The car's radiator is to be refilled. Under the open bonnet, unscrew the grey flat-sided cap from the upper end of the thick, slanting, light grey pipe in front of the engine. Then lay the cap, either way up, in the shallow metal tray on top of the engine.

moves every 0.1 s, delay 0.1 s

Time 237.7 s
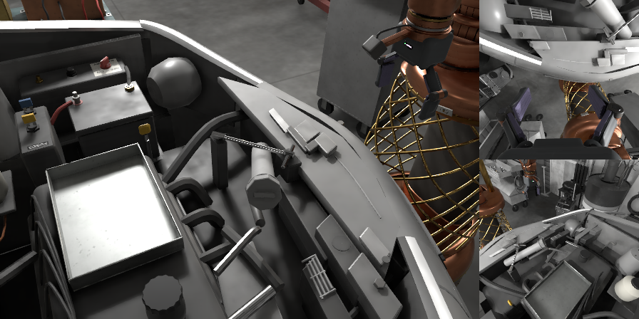C543 R565605402500600500456500590096e599520445

hold
R494509499502498504500
R485521496505496510500
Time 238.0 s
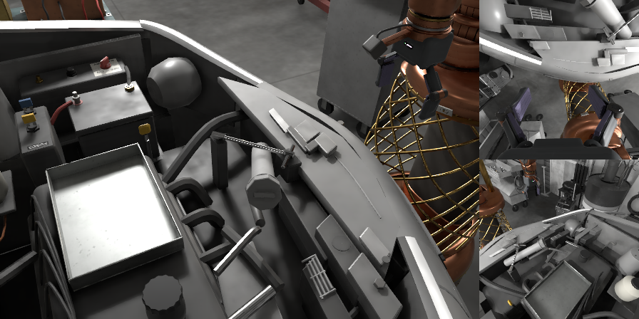C543 R564606402499600500456499590096e599520445

R480530494507495514500
R479532495508494516500
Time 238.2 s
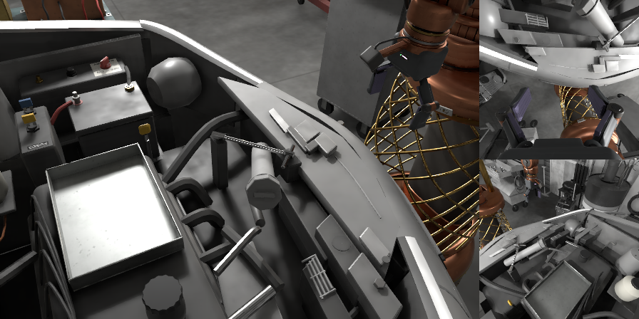C543 R561611401491599505453492588096e600523441

R478530495507494517500
R478529496507494517500
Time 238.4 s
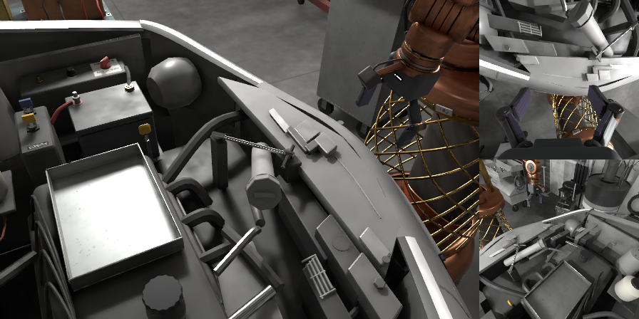C543 R556618400480597510451481585096e602528435

R479528496507494517500
R479528497507494516500
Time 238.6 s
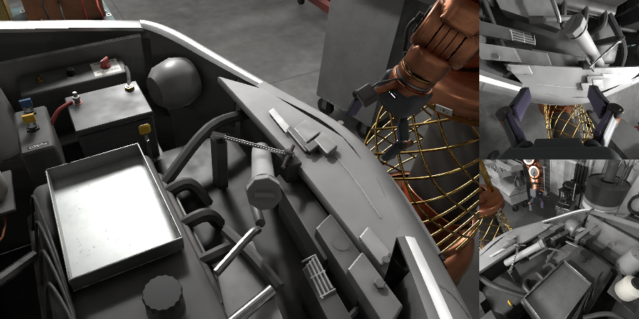C543 R551624399468594514450470582096e605534430

R479526497507493516500
R479525497507493517500
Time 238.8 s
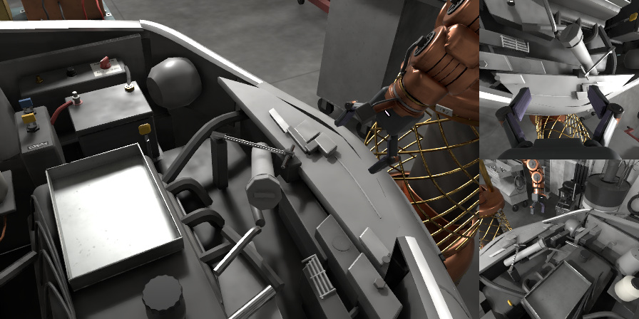C543 R547630398457589518451461578096e608541425

R479524498507494517500
R479524499507494517500
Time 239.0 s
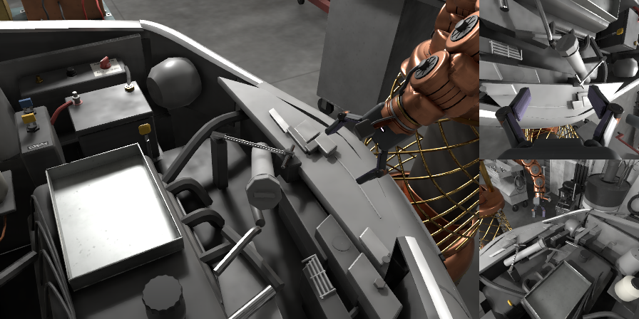C543 R543635398446582521453450573096e610549422

R479524499507493517500
R480522500508493517500e506541492
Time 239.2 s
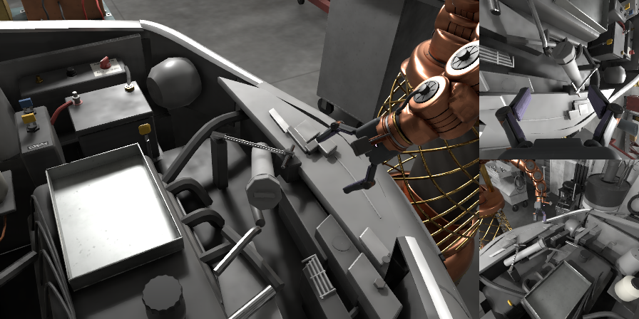C543 R538641397436574523456441568096e612557419

R480521501508494516500e501539493
R481521501507494516500e499539494
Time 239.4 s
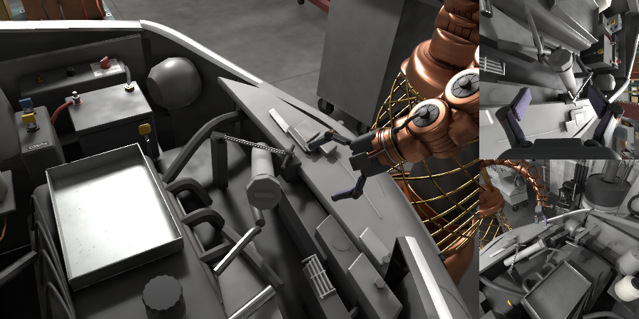C543 R534645397427564524461432562096e612566417

R480519502507493517500e498540496
R482519502508493516500e494542499
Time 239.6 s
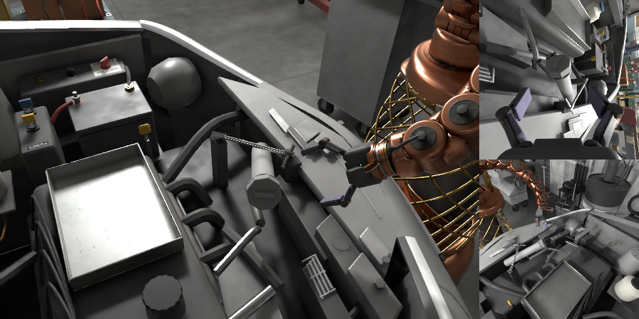C543 R529649398419554524466425557096e612574416

R481518502508493516500e491542501
R481517503507493516500e488541501
